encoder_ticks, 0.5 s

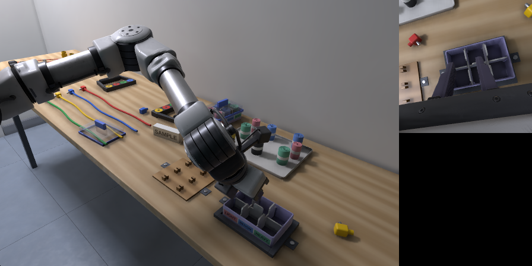R joints 22 103 99 106 114 93 -115, 508 -503 94, 60 -14 -79, -24 -97 0, 35. Torso joints 585. Base. Camera 67 -637 499, 74 44 -51, 52 -85 1
2298,3223,3180,3253,3346,3108,741,35,585,0,0,2048

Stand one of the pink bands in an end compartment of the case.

2166,3218,3187,3190,3401,2874,1041,44,585,0,0,2048
